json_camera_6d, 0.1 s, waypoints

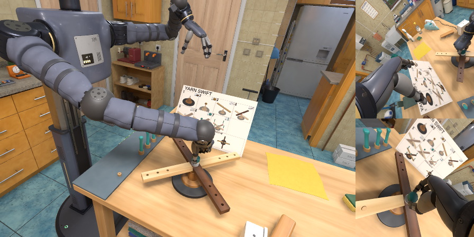R 74 157 770, -8 87 49, 26 -46 85, 14, tips 16 27 124, 16 68 125, 6 44 64, -10 41 57, -21 40 52. L 78 -297 874, -9 86 50, -91 -27 30, 96, tips 15 12 123, 21 -106 124, 4 -106 125, -13 -107 122, -28 -104 102. Base. Camera 648, 8 -86 -50
{"right": {"position": [0.074, 0.157, 0.770], "rotation": [-0.962, -0.200, 0.188, 0.261, -0.460, 0.849], "gripper": 0.014, "thumb": [0.016, 0.027, 0.124], "index": [0.016, 0.068, 0.125], "middle": [0.006, 0.044, 0.064], "ring": [-0.010, 0.041, 0.057], "little": [-0.021, 0.040, 0.052]}, "left": {"position": [0.078, -0.297, 0.874], "rotation": [-0.395, 0.427, -0.814, -0.915, -0.265, 0.304], "gripper": 0.096, "thumb": [0.015, 0.012, 0.123], "index": [0.021, -0.106, 0.124], "middle": [0.004, -0.106, 0.125], "ring": [-0.013, -0.107, 0.122], "little": [-0.028, -0.104, 0.102]}, "base": [0.000, 0.000, 0.000]}

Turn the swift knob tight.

{"right": {"position": [0.074, 0.157, 0.770], "rotation": [-0.947, -0.224, 0.232, 0.311, -0.449, 0.838], "gripper": 0.000, "thumb": [0.016, 0.043, 0.119], "index": [0.017, 0.054, 0.121], "middle": [0.006, 0.045, 0.062], "ring": [-0.010, 0.041, 0.057], "little": [-0.021, 0.040, 0.052]}, "left": {"position": [0.077, -0.297, 0.874], "rotation": [-0.395, 0.427, -0.814, -0.915, -0.265, 0.305], "gripper": 0.096, "thumb": [0.015, 0.012, 0.123], "index": [0.021, -0.106, 0.124], "middle": [0.004, -0.106, 0.125], "ring": [-0.013, -0.107, 0.122], "little": [-0.028, -0.104, 0.102]}, "base": [0.000, 0.000, -0.001]}
